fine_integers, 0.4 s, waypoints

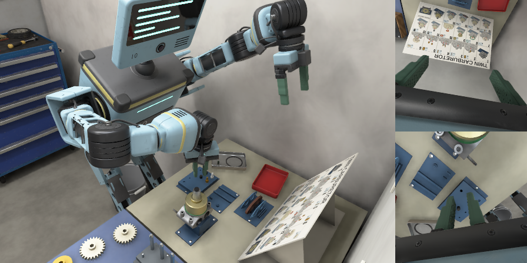R 413 -19 135, -2 2 -100, -58 -81 0, 22. L 622 125 473, 32 0 -95, 0 100 0, 110. Base. Camera 894 -598 833, -54 62 -57, 74 67 3
41271,-1929,13478,-29802,9532,441,2168,62199,12524,47296,-31,28151,-4,11000,0,0,0

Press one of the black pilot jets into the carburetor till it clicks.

36083,5108,6501,-28777,11716,939,2168,62243,12531,47265,-27,28149,-8,11000,-2,-15,0
